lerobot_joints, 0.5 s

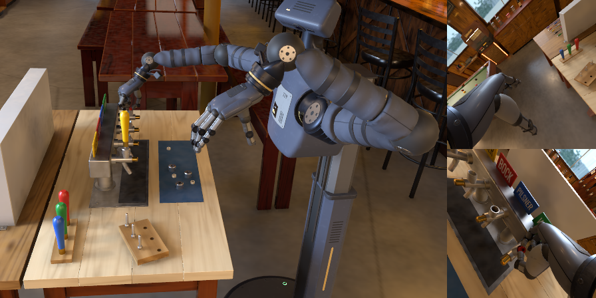R joints 66 71 -73 63 110 -51 -43, 575 -545 177, 1 -1 -100, 92 40 0, 4, tips 17 32 107, 18 59 108, 7 43 69, -10 41 61, -21 40 56. L joints 27 111 6 107 109 -80 18, 402 440 528, 0 0 -100, -100 0 0, 96, tips 15 12 123, 21 -106 124, 4 -106 125, -13 -107 122, -28 -104 102. Torso joints 769. Base. Camera 609 1285 969, -21 -86 -47, -98 20 6
{"right_j1.pos": 65.6, "right_j2.pos": 71.3, "right_j3.pos": -72.9, "right_j4.pos": 63.1, "right_j5.pos": 110.3, "right_j6.pos": -51.2, "right_j7.pos": -43.4, "right_grip.pos": 4, "right_thumb_x.pos": 17.3, "right_thumb_y.pos": 32.3, "right_thumb_z.pos": 106.8, "right_index_x.pos": 18.2, "right_index_y.pos": 59.0, "right_index_z.pos": 107.7, "right_middle_x.pos": 6.6, "right_middle_y.pos": 43.2, "right_middle_z.pos": 69.1, "right_ring_x.pos": -10.1, "right_ring_y.pos": 40.7, "right_ring_z.pos": 61.5, "right_little_x.pos": -21.4, "right_little_y.pos": 40.2, "right_little_z.pos": 55.9, "left_j1.pos": 27.4, "left_j2.pos": 110.8, "left_j3.pos": 6.0, "left_j4.pos": 106.9, "left_j5.pos": 108.6, "left_j6.pos": -80.3, "left_j7.pos": 18.2, "left_grip.pos": 100, "left_thumb_x.pos": 15.0, "left_thumb_y.pos": 12.0, "left_thumb_z.pos": 123.1, "left_index_x.pos": 21.1, "left_index_y.pos": -105.6, "left_index_z.pos": 124.2, "left_middle_x.pos": 4.0, "left_middle_y.pos": -106.2, "left_middle_z.pos": 125.3, "left_ring_x.pos": -12.6, "left_ring_y.pos": -106.9, "left_ring_z.pos": 121.5, "left_little_x.pos": -28.1, "left_little_y.pos": -104.4, "left_little_z.pos": 102.2, "t1.pos": 769.1, "forward.pos": 0.0, "left.pos": 0.0, "turn_left.pos": 0.0}

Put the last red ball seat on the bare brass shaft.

{"right_j1.pos": 65.5, "right_j2.pos": 71.4, "right_j3.pos": -72.9, "right_j4.pos": 63.3, "right_j5.pos": 110.3, "right_j6.pos": -51.1, "right_j7.pos": -43.3, "right_grip.pos": 8, "right_thumb_x.pos": 17.1, "right_thumb_y.pos": 29.2, "right_thumb_z.pos": 107.8, "right_index_x.pos": 18.2, "right_index_y.pos": 62.2, "right_index_z.pos": 107.8, "right_middle_x.pos": 6.6, "right_middle_y.pos": 43.2, "right_middle_z.pos": 69.1, "right_ring_x.pos": -10.2, "right_ring_y.pos": 40.7, "right_ring_z.pos": 61.1, "right_little_x.pos": -21.0, "right_little_y.pos": 40.3, "right_little_z.pos": 55.9, "left_j1.pos": 27.2, "left_j2.pos": 110.9, "left_j3.pos": 6.1, "left_j4.pos": 106.9, "left_j5.pos": 108.6, "left_j6.pos": -80.2, "left_j7.pos": 18.3, "left_grip.pos": 100, "left_thumb_x.pos": 15.0, "left_thumb_y.pos": 12.0, "left_thumb_z.pos": 123.1, "left_index_x.pos": 21.1, "left_index_y.pos": -105.6, "left_index_z.pos": 124.2, "left_middle_x.pos": 4.0, "left_middle_y.pos": -106.2, "left_middle_z.pos": 125.3, "left_ring_x.pos": -12.6, "left_ring_y.pos": -106.9, "left_ring_z.pos": 121.5, "left_little_x.pos": -28.1, "left_little_y.pos": -104.4, "left_little_z.pos": 102.2, "t1.pos": 769.0, "forward.pos": 0.0, "left.pos": 0.0, "turn_left.pos": 0.0}
